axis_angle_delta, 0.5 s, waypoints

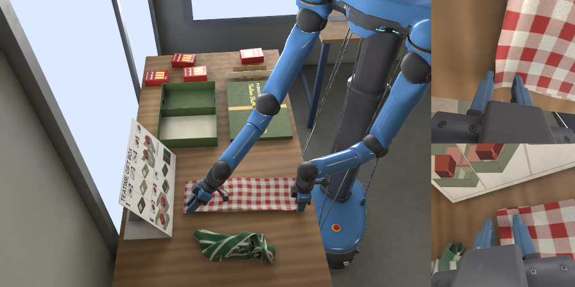R 766 -222 28, 62 -24 -75, -63 -72 -28, 30. L 443 90 24, 0 0 -100, -70 -72 0, 30. Base. Camera 1257 518 1397, -44 -50 -75, -72 70 -4

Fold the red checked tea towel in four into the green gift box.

right position: -3.2 0.0 10.0; rotation: 0.89 0.43 0.18 0.1
left position: -0.2 0.1 9.3; rotation: -0.33 -0.94 0.00 12.7
base: 0.0 0.0 0.0
